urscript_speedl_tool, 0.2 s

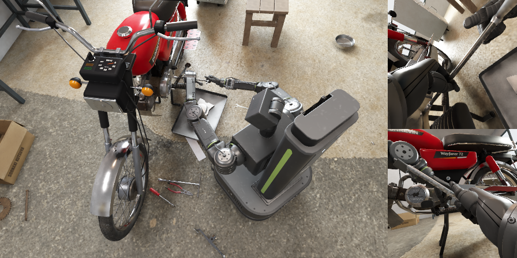R -35 1313 1050, -91 25 -34, -41 -66 63, 0, tips 54 81 66, 19 39 47, 4 37 45, -10 36 40, -25 38 43. L -128 1295 1070, -28 95 12, -17 7 -98, 0, tips 9 -44 100, 18 -23 94, 5 -39 51, -8 -36 47, -18 -35 43. Base. Camera 1551, -7 88 47, 100 7 0

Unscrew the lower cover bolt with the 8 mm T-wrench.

speedl(in_tool([-0.001, -0.010, -0.009, 0.00, 0.00, 0.00]), a=5) # right
rq_move(255) # right
set_thumb([0.000, 0.000, 0.000]) # right
set_index([0.000, 0.000, 0.000]) # right
set_middle([0.000, 0.000, 0.000]) # right
set_ring([0.000, 0.000, 0.000]) # right
set_little([0.000, 0.000, 0.000]) # right
speedl(in_tool([0.014, 0.002, -0.001, 0.00, 0.00, 0.00]), a=5) # left
rq_move(255) # left
set_thumb([0.000, 0.000, 0.000]) # left
set_index([0.000, 0.000, 0.000]) # left
set_middle([0.000, 0.000, 0.000]) # left
set_ring([0.000, 0.000, 0.000]) # left
set_little([0.000, 0.000, 0.000]) # left
set_base([0.000, 0.000, 0.00])
